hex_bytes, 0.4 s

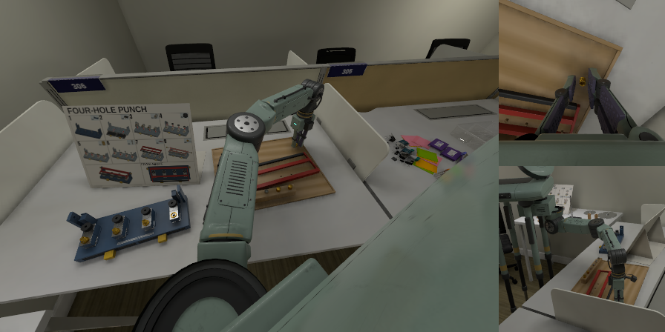R 224 514 611, 0 100 0, 85 0 53, 21. Base. Head -32 48. Camera 543, 0 74 67, 100 0 0

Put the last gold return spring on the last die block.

8037FE804800800800FFA800800800800800
